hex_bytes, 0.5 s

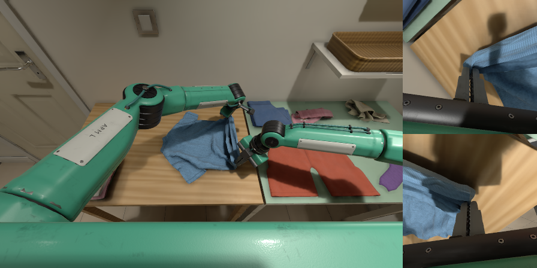R 155 620 319, -37 93 -1, 51 19 -84, 2. L 144 624 601, 6 92 38, -66 32 -68, 3. Base. Head 0 53. Camera 693, 0 80 60, 100 0 0

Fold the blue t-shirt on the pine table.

95A8D48E17E98237FDF659347AE96781480F7F7FCD800800800800800
